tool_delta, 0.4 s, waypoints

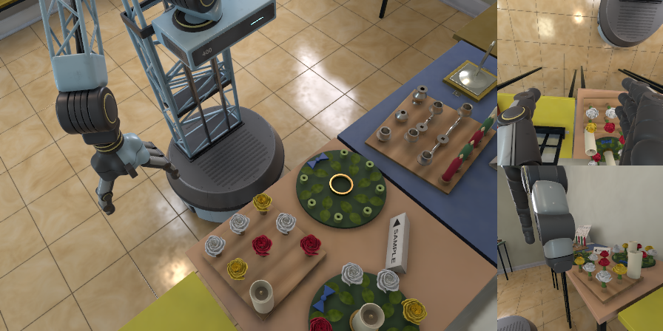R -333 779 449, 0 100 0, 76 0 65, 146, tips 0 -86 177, 30 83 179, 0 83 179, -30 83 179. Camera 1825, -7 84 53, 100 9 0

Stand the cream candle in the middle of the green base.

R402518491500497500473t500512499i500483499m500483499r500483499
